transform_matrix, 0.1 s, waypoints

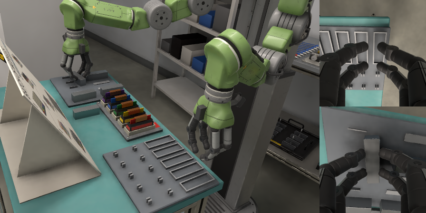R 554 -303 42, 0 0 -100, -98 -18 0, 18, tips 18 -17 146, 18 17 146, -18 17 146, -18 -17 146. L 453 327 96, 0 0 -100, 2 100 0, 13, tips 19 14 146, 18 -15 146, -18 -15 146, -18 15 146. Base. Camera 890 718 542, -51 -70 -51, -84 54 10
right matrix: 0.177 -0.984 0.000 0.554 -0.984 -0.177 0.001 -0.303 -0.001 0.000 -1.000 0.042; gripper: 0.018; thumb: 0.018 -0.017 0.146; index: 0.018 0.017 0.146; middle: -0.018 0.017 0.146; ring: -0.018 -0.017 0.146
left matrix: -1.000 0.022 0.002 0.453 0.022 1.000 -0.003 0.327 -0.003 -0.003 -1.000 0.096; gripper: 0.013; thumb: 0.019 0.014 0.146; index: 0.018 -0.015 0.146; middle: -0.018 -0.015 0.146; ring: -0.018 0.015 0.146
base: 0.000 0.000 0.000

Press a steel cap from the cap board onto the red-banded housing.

right matrix: 0.171 -0.985 0.004 0.555 -0.985 -0.171 0.001 -0.303 -0.001 -0.004 -1.000 0.043; gripper: 0.002; thumb: 0.018 0.014 0.128; index: 0.018 -0.026 0.117; middle: -0.018 -0.026 0.117; ring: -0.018 0.027 0.116
left matrix: -1.000 0.022 0.002 0.453 0.022 1.000 -0.003 0.327 -0.002 -0.003 -1.000 0.096
base: 0.001 -0.001 0.000
